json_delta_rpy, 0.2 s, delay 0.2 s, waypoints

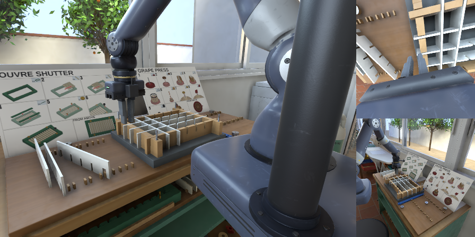R 433 251 128, 1 0 -100, 37 -93 1, 15. Base. Camera -182 360 317, 87 -40 -29, -42 -91 2

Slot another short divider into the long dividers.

{"arm": {"position": {"x": -43.4, "y": 89.6, "z": -1.0}, "rotation": {"roll": 0.2, "pitch": 0.2, "yaw": 8.5}}, "base": {"forward": 0.1, "left": 0.0, "turn_left": 0.0}}
